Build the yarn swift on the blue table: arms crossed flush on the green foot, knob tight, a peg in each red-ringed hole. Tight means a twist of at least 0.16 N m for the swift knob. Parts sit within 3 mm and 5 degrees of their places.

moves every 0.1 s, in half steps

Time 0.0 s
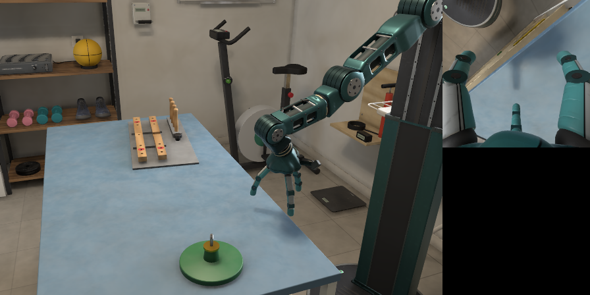C523 R548652513500600500426500433148t500416653i573542653m427542653e588570531

hold
R496496498500496500500t500506500i495497500m505497500
R493488496500490500500t500512500i490494500m510494500
R486476491500480500500t500511500i490494500m510494500
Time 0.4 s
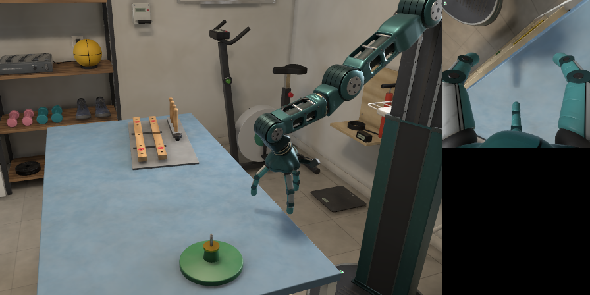C523 R547650512500600500429500429134t500425653i565538653m435538653e587569530

R479464489501470499500t500509500i491495500m509495500
R475458488500466500500t500506500i491495500m509495500
R472458485499464501500t500505500i491495500m509495500
R472460485499462501500t500505500i491495500m509495500
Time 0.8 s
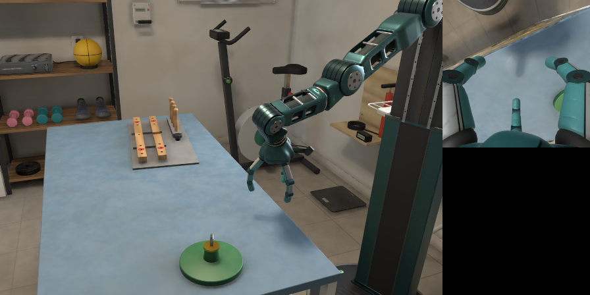C523 R541642509500600499450499413113t500433653i555532653m445532653e586565528

R472458485501462501500t500507500i491495500m509495500
R475460485501464501500t500508500i491495500m509495500
R475462485500464500500t500508500i490494500m510494500
R476464484500464500500t500508500i490494500m510494500
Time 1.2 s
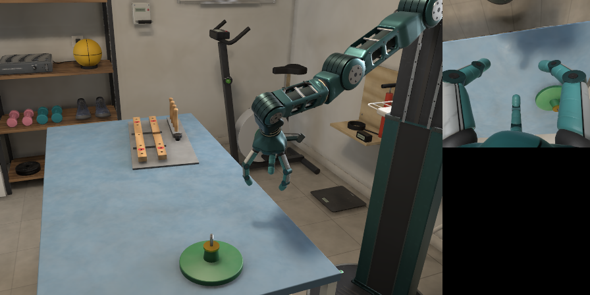C523 R535633506500600500475500403090t500442653i544525653m456525653e585560524

R476464484501464501500t500508500i490494500m510494500
R478468482501462501500t500508500i496497500m504497500
R478470482500462500500t500508500i496498500m504498500
R478472482500464500500t500507500i499499500m501499500
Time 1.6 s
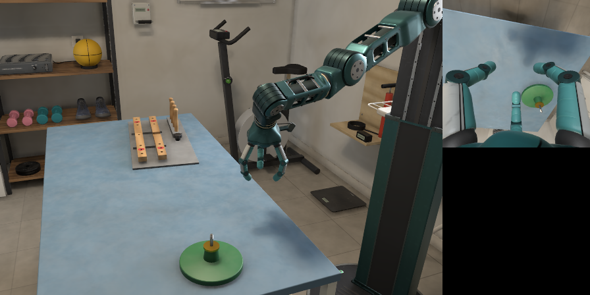C523 R530626502500600500503500400073t500452653i537521653m463521653e584556522

R479472481500464500500t500507499i488493497m512493497
R482472481500462500500t500502500i499499500m501499500
R485474484500462500500t500504499i497498499m503498499
R486474485500464503500t500502500i505503501m495503501
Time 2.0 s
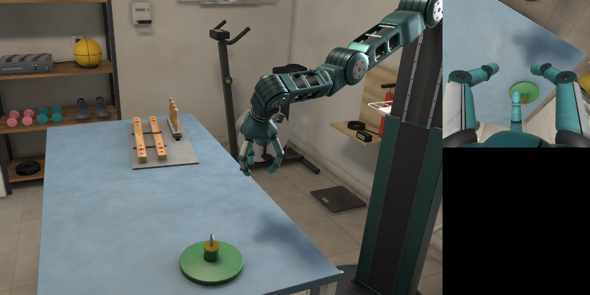C523 R527620499501600500531500405062t500457652i533519652m467519652e585555520

R489474486500464503500
R489474486500464500500
R491476484500464500500
R488474484499462501500
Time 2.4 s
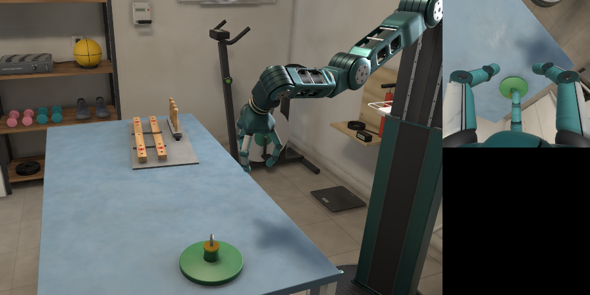C523 R525615495500600500555500417066t500458652i536521653m464521653e587558520

R489476486500462500500
R490476487500464500500
R491474484500464500500
R491474484500464500500
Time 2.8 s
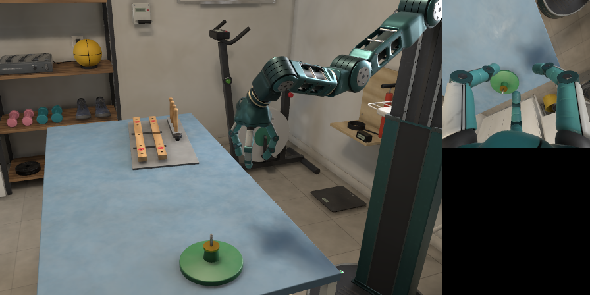C523 R522609492500600500576500435066t500458652i536521653m464521653e588560520

R489474486499464501500
R490476487499464501500
R490476487500464500500
R489474486500464500500
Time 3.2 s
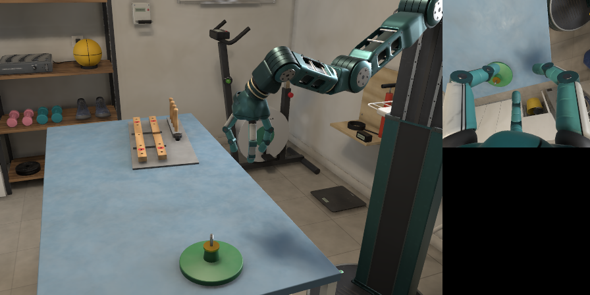C523 R520604489500600500591500458066t500458652i536521653m464521653e588560520

R489472486500462500500
R489474486500462500500
R491474484499464501500
R491474484499464501500
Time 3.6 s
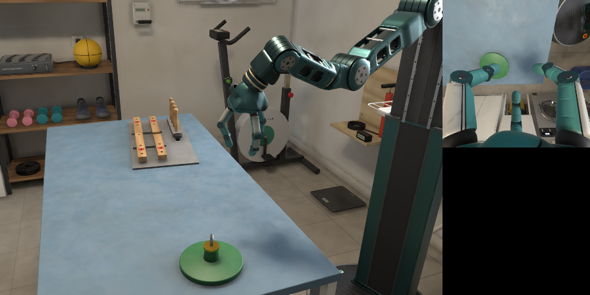C523 R518598486500600500599500485066t500458652i536521653m464521653e587559520

R489474486500462500500
R490478487500468500500
R493484490499476499500
R496490496499484499500
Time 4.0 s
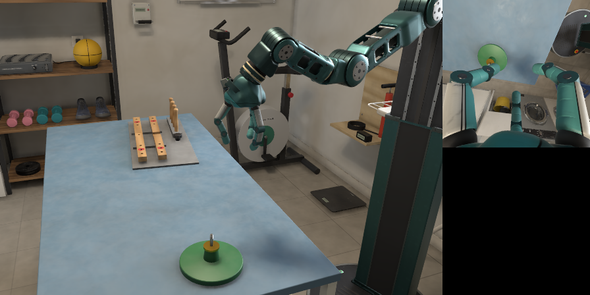C523 R516594483500600500600500506066t500458652i536521653m464521653e585557521

R497494497500490500500
R500496497
hold
hold
hold
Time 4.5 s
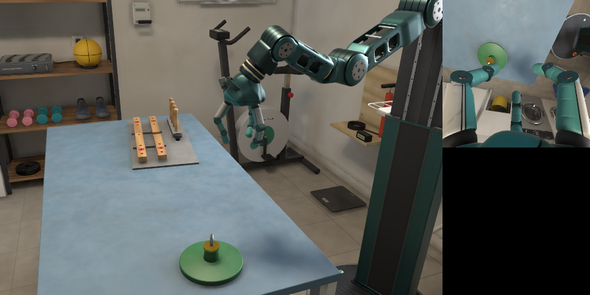C523 R516593483500600500600500509066t500458652i536521653m464521653e585556521

B500500499
B500500493
B500500483
R499500501 B500500470
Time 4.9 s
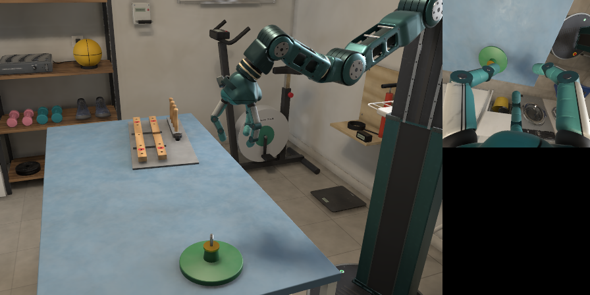C523 R513593488500600500600500506066t500458652i536521653m464521653e584556523

R497500506 B500500459
B500500449
B500500441
R499500501 B500500433
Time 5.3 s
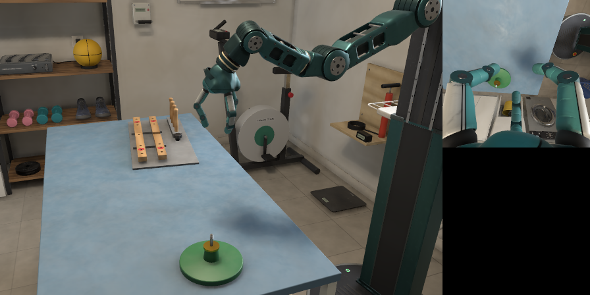C523 R500594513500600500600500490066t500458652i536521653m464521653e576556535

B500500427
B500500423
B500500421
B500500421
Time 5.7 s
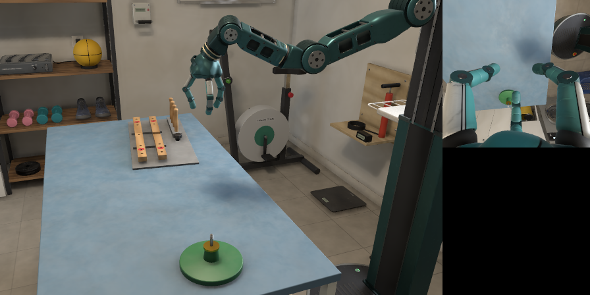C523 R489594553500600500595500468066t500458652i536521653m464521653e568556556

R501500501 B500500423
B500500426
B500500431
B500500437
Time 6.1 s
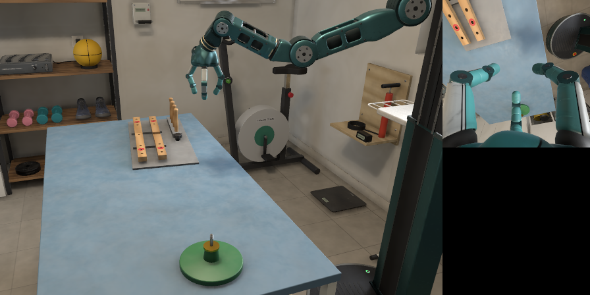C523 R488594591500600500585500448066t500458652i536521653m464521653e566556578

B500500446
R500498497 B500500455
B500500466
B500500477
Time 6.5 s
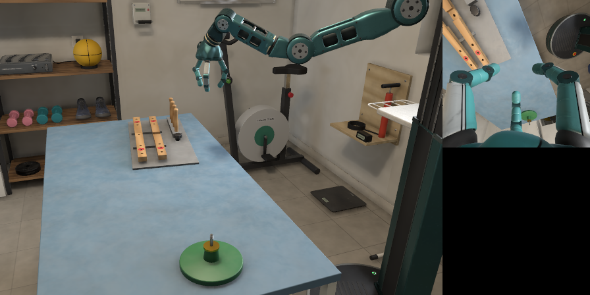C523 R491593613500600500578500438066t500458652i536521653m464521653e566556591

R499500496 B500500489
B504500497
R499500496 B515500501
B528500501
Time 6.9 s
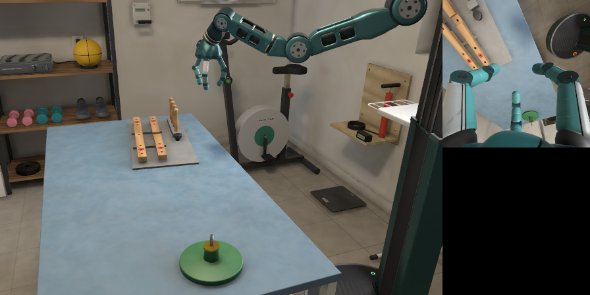C523 R488592614499600500578501437066t500458652i536521653m464521653e564556593

B541500500
B551500500
B558500500
B562500500
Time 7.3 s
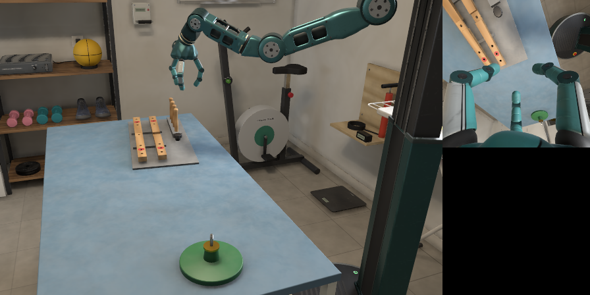C523 R464594615500600500578500437066t500458652i536521653m464521653e544556594

B564500500
B562500500
B555500500
B547500500
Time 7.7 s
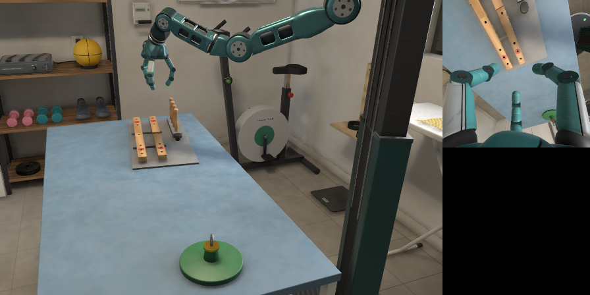C523 R439594616500600500578500437066t500458652i536521653m464521653e517556595

B537500500
B524500500
B510500499
B502500490
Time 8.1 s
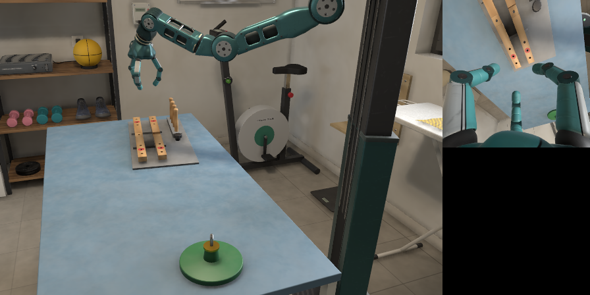C523 R430594617501600500577500437066t500458652i536521653m464521653e506556595

B499500475
R506496503 B499500460
R500502506 B500500457
B500500467
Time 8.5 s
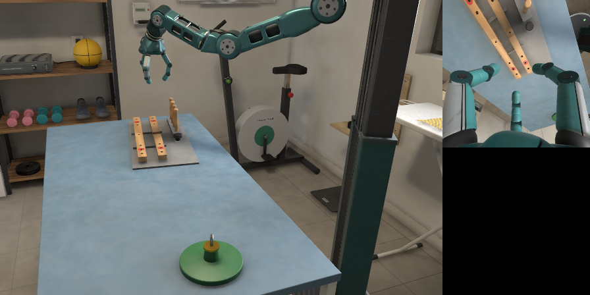C523 R436593636500600500570500429066t500458652i536521653m464521653e508556605

hold
R499500493
hold
hold
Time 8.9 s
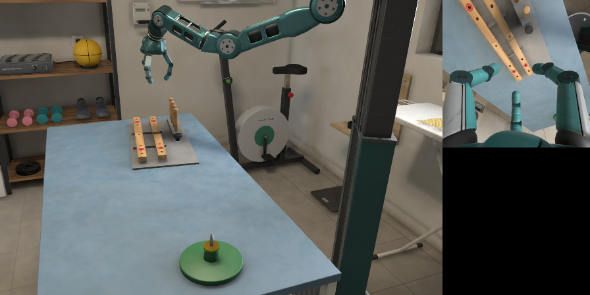C523 R437593637500600500569500428066t500458652i536521653m464521653e509556607

hold
hold
hold
hold
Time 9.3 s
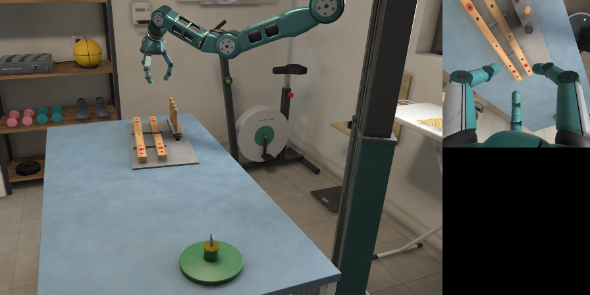C523 R436594638500600500569500428066t500458652i536521653m464521653e509556607

R501498499
hold
R500500500
R500508500e500508500
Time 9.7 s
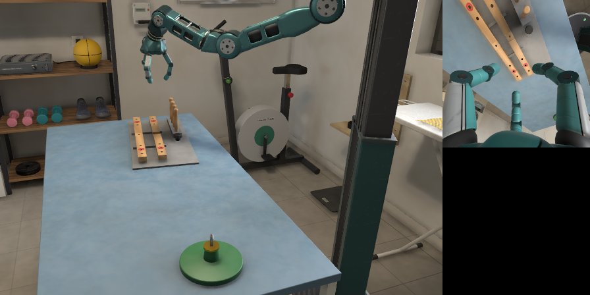C523 R436594637500600500569500428066t500458652i536521653m464521653e509556607

R500520500e500518500
R500530500e500530500
R500540500e500538500
R500548500e501544499
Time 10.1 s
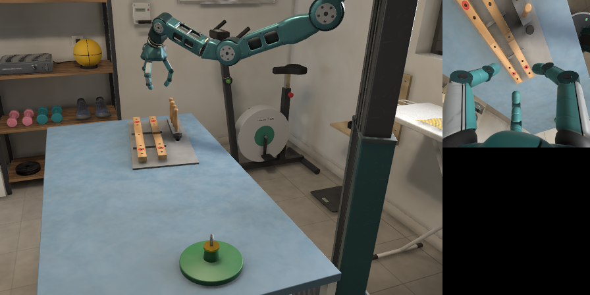C523 R436601637500600500569500428066t500458652i536521653m464521653e509562607

R500548500e501544499
R500544500e500542500
R500540500e500540500
R500540500e500540500
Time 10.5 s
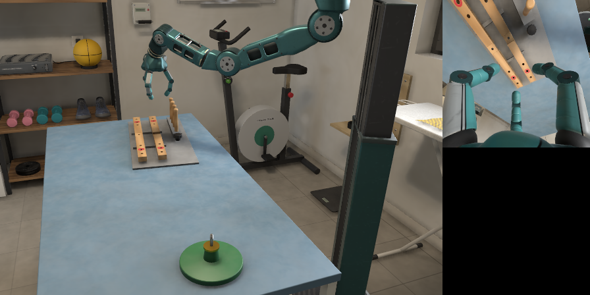C523 R436611637500600500569500428066t500458652i536521653m464521653e509571607

R500542500e500542500
R500542500e500544500
R500544500e500544500
R500542500e500542500
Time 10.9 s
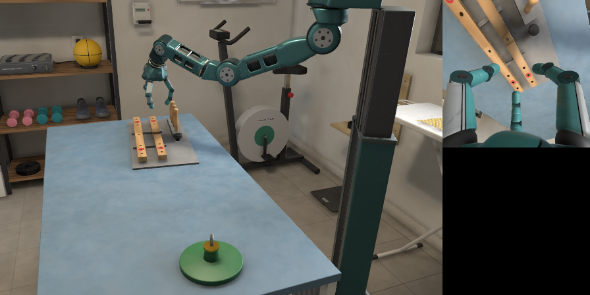C523 R436620637500600500569500428066t500458652i536521653m464521653e509580607

R500542500e500542500
R500540500e500542500
R500540500e500542500
R500540500e500542500
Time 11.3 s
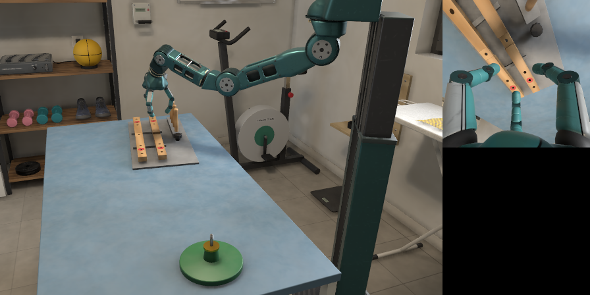C523 R436629637500600500569500428066t500458652i536521653m464521653e509589607

R500544500e500544500
R500544500e500544500
R500538500e500542500
R500528500e497536500
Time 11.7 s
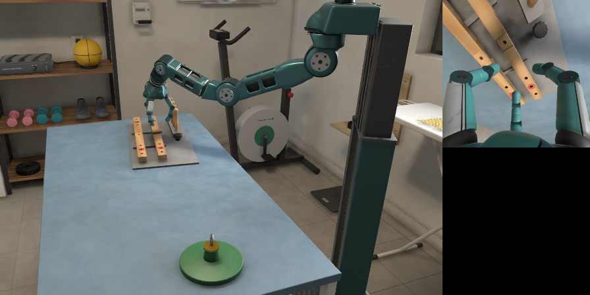C523 R436638637500600500569500428066t500458652i536521653m464521653e509599607

R500514500
hold
hold
hold
hold
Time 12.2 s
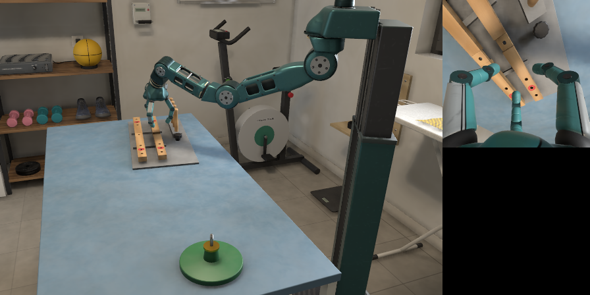C523 R436639637500600500569500428066t500458652i536521653m464521653e509601607

R499508501
R497518503
R491532505
R488544508
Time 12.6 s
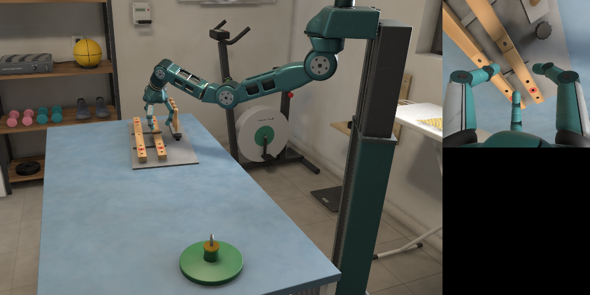C523 R436642638500600500569500428066t500458652i536521653m464521653e509601607

R487554510
R487558510
R490554507
R497548503
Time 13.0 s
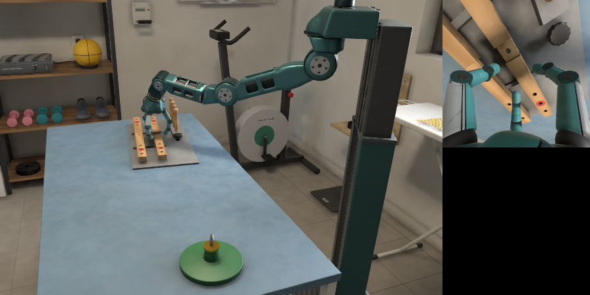C523 R433654640501600500569500428066t500458652i536521653m464521653e508599608

R500536500
R500524500
hold
hold
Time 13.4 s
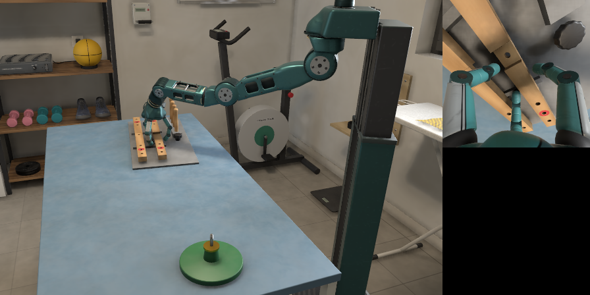C523 R433659640500600500569500428066t500458652i536521653m464521652e508599608

R500502500500498500500t500503500i498499500m502499500
Rt500508500i493496500m507496500
R500502500500500500500t500512500i490494500m510494500
Rt500512500i490494500m510494500
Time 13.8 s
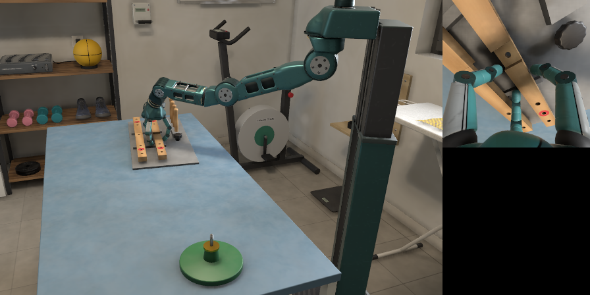C523 R433659640500600500570500428054t500465652i531518653m469518652e508599608

Rt500512500i493496500m510494500
Rt500510500i502501500m510494500
Rt500507496i487492494m511493495
Rt500514492i473484486m520489488
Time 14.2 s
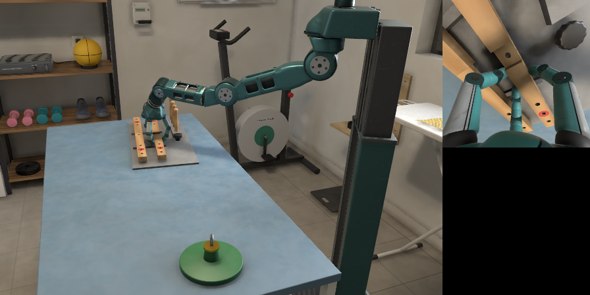C523 R433659640500600500570500428037t500477652i529517653m479512652e508599608

Rt500513492i470483484m517491489
Rt500514494i468482484m517491491
Rt500515494m520488489
Rt500517492i465480481m523487486
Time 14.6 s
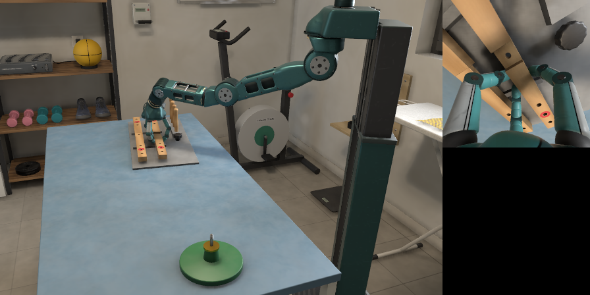C523 R433660640500600500570500428031t500481649i529517653m484509649e508599608

Rt500517491i463479479m523487485
Ri461478478
R500498500
R500494500
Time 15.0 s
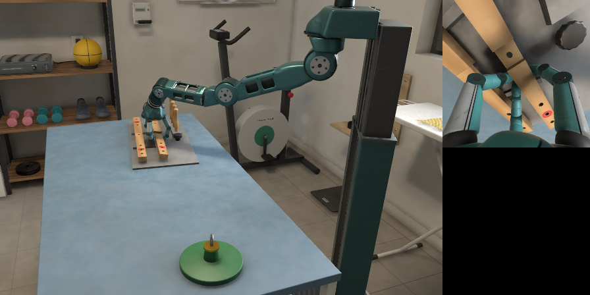C523 R433659640500600500570500428025t500487647i530517654m488507647e508599608

R500490500
R501484499
R501474499
R500466500
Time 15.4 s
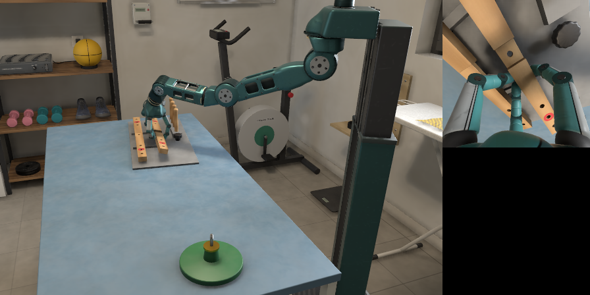C523 R433656640500600500570500428023t500488646i531518654m490506645e508600608

R500460500t500511494i460477476m516491489
R500458500
R500466500
R500476500
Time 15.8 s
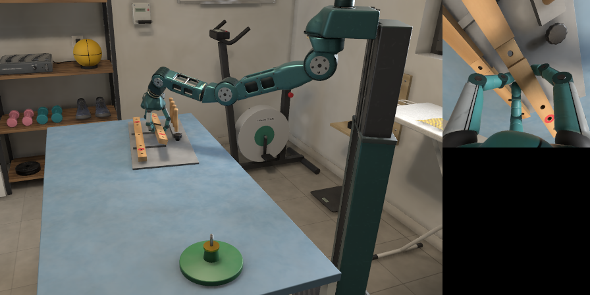C523 R433649640500600500570500428023t500488646i531518654m491505645e508598608

R500486500
hold
hold
hold
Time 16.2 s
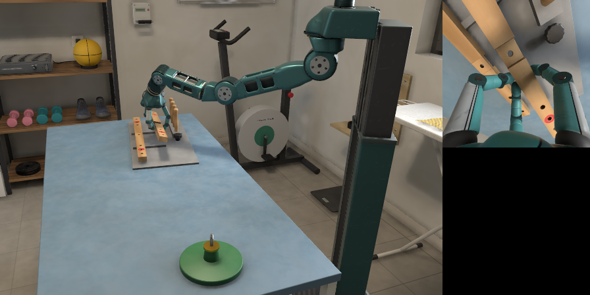C523 R433647640500600500570500428023t500488646i531518654m491505645e508598608

R503494489500498500500m515492491
R505488473500496500500
R510486447503490500500
R515488423503486500500
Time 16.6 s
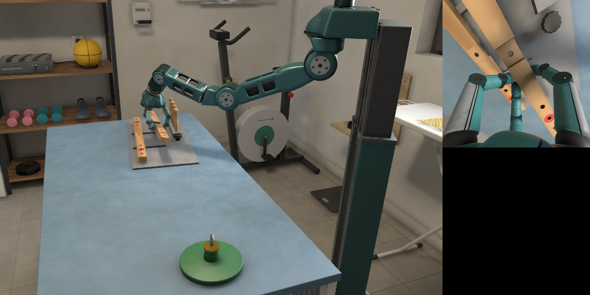C523 R434645632500600500573500432023t500488646i531518654m491505645e509602605

R517490404500482500500
R519488394499480499500
R520490393499478499500
R519492394501478499500
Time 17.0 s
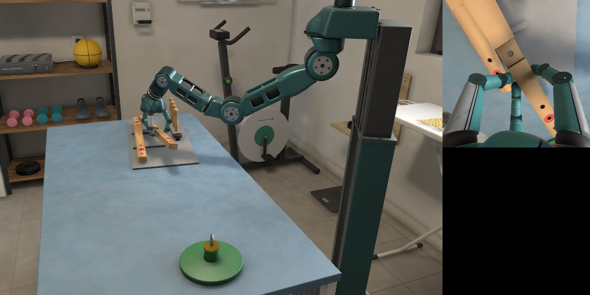C523 R438643610500600500583500444022t500488646i531518654m491505645e512612595

R520494393501478499500
R519494392500478500500
R519496392499476499500
R519498394499476499500
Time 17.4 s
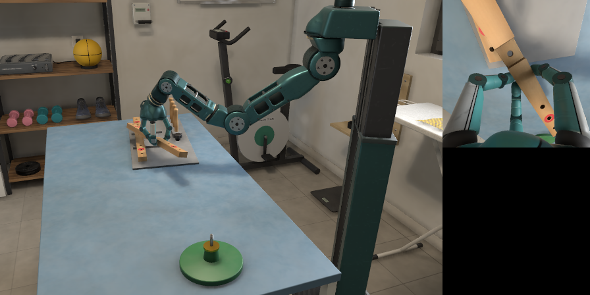C523 R442642587500600500591500459022t500488646i531518654m491505645e515617583

R519498394500476500500
R520500393500476500500
R520500393500476500500
R519498394500476500500
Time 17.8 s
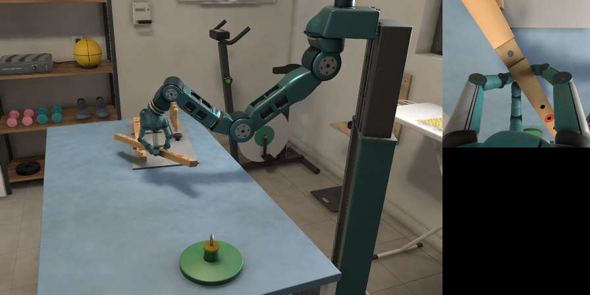C523 R446642564500600500597500476022t500488646i531518654m491505645e518619572

R519498394500476500500
R519498394500476500500
R519498394500476500500
R517498393500476500500
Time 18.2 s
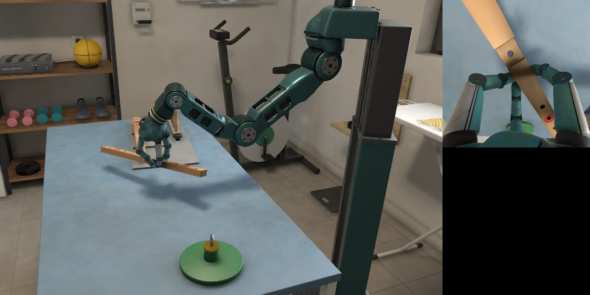C523 R450642541500600501600500494022t500488646i531518654m491505645e520618562

R520498393499476499500
R520498396500478500500
R517498401499480501500
R515498411499482501500
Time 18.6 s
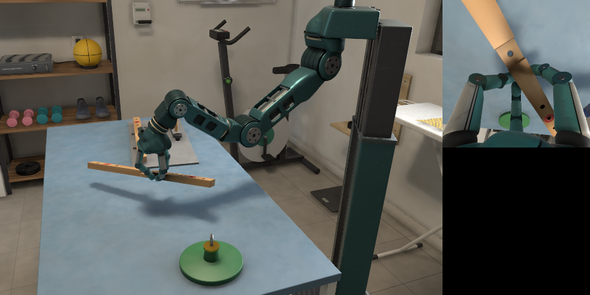C523 R454642519500600500600500510022t500488646i531518654m491505645e522615551

R513498435500486500500
R508498459500490500500
R503498483
hold
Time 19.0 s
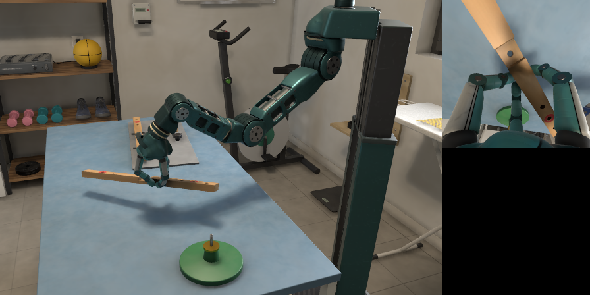C523 R455642511501600500599499516022t500488646i531518654m491505645e523612546

hold
hold
hold
B500500505
B500500518
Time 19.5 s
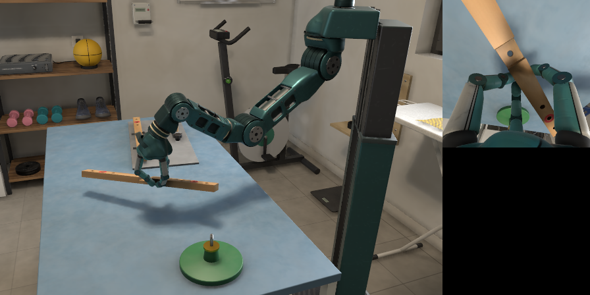C523 R455642511501600500599499516022t500488646i531518654m491505645e523612546

R501498499 B500500536
R502498496 B500500552
R503498494 B500500561
B500500561
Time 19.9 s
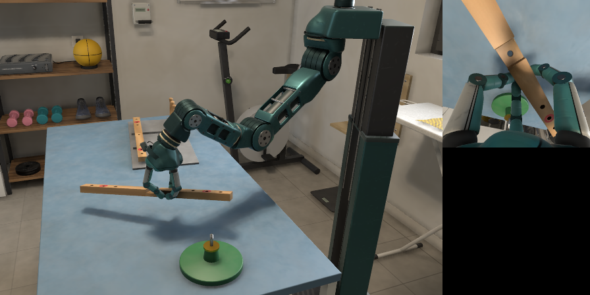C523 R467642491501600500596499529022t500488646i531518654m491505645e529612535

B500500554
B500500541
B500500523
R498498504
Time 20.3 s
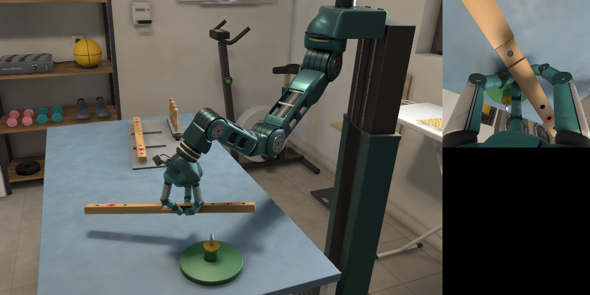C523 R480642474500600500591500541022t500488646i531518654m491505645e535612526

R496498504
hold
hold
hold
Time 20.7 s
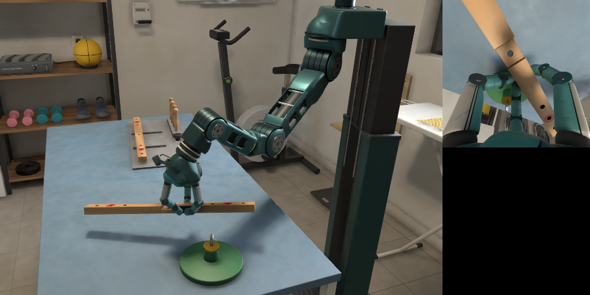C523 R479642475500600500591499541022t500488646i531518654m491505645e535612526

hold
R510492490504498502500
R523486478508494503500
R545480457510486505500
